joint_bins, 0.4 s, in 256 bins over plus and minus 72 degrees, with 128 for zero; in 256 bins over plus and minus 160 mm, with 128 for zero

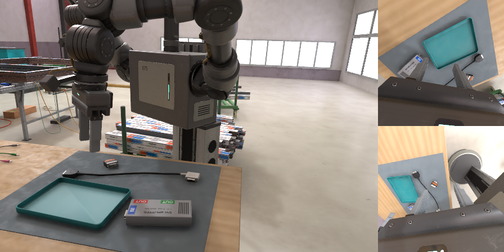R joints 150 16 -112 121 -48 44 -102, 374 -74 267, 2 10 -99, -82 -57 -7, 61. L joints 132 31 -125 99 -68 32 145, 548 263 186, 7 -7 -100, -17 -98 6, 61. Torso joints 646. Base. Camera 813 809 404, -70 -65 -30, -68 73 3

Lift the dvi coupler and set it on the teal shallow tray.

116 127 133 133 130 111 209 142 125 132 133 140 137 118 129 142 128 128 128 128
